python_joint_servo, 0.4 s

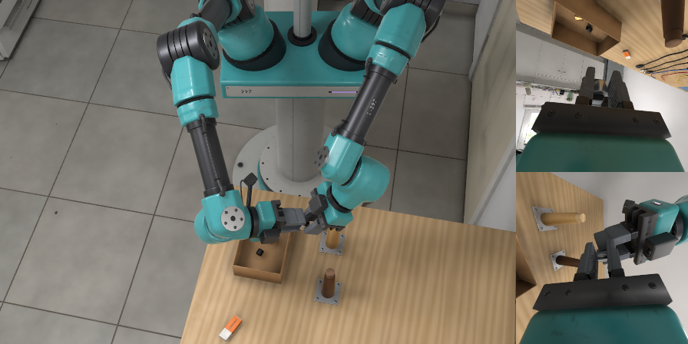R joints -7 53 67 51 79 -24, 686 -11 204, -24 91 -34, -8 33 94, 17. L joints -17 43 86 17 41 -71, 690 22 196, 15 -55 -82, 97 26 0, 24. Camera 1360 -14 1526, -52 -6 -85, -4 100 -4
right.servo_j([-0.128, 0.932, 1.169, 0.888, 1.379, -0.412])
right.gripper.move(0.017)
left.servo_j([-0.298, 0.744, 1.493, 0.291, 0.709, -1.243])
left.gripper.move(0.024)

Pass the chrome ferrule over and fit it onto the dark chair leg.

right.gripper.move(0.014)
left.gripper.move(0.000)
